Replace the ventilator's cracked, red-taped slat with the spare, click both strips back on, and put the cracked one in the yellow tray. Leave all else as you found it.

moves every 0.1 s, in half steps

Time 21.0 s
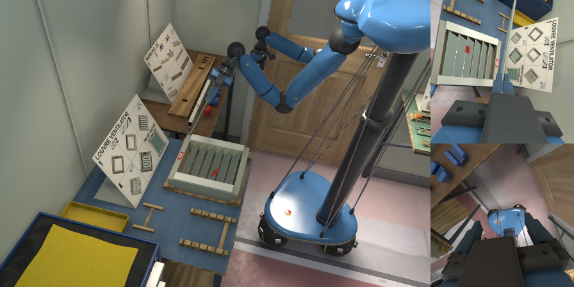C545 R571782669500600500561500580094e648743653 L504740547455579459411463527003e590747563

B487538499
B487541499
B486544499
B485546499
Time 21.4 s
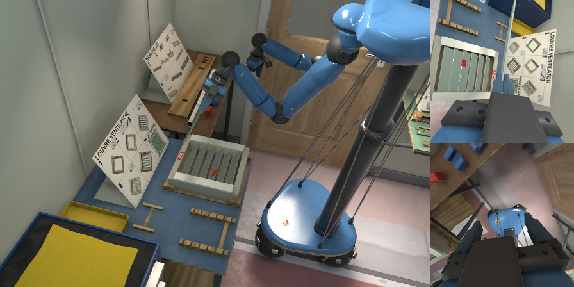C545 R565782650500600500561500579094e642743635 L498740529455579459411463527003e584747545

B485547499
B484548499
B484548499
B484549499
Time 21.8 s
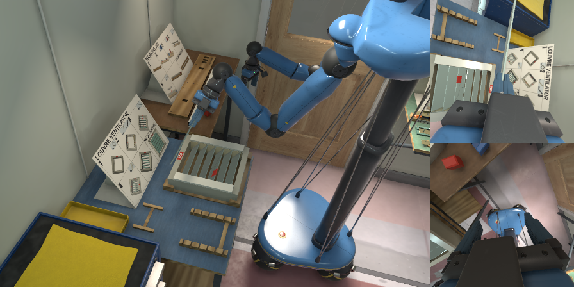C545 R558782629500600500561500579094e635743614 L490740508455579459411463527003e576747525

B484549499
B484549498
B485548498
B485546499
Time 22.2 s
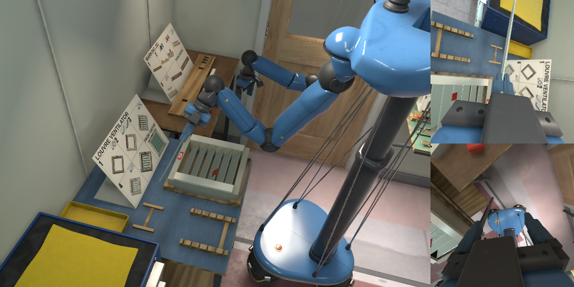C545 R551782608500600500562500579094e627743593 L482740488454579460411463527003e568747504

B485545499
B486543499
B487540499
B488537499
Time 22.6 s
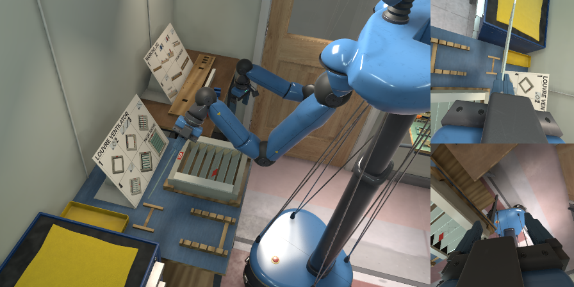C545 R544782590500600500562500579094e620743574 L475740470454579460411463528003e561747485

B489535499
B490531499
B491528499
B492524500
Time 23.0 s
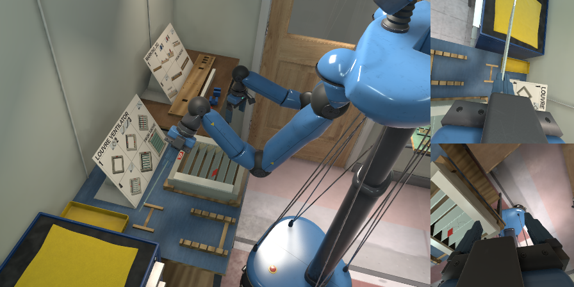C545 R539782577500600500562500578094e616743560 L470740457454579460411463528003e556747471

B493520500
B495516499
B496512499
B497508500
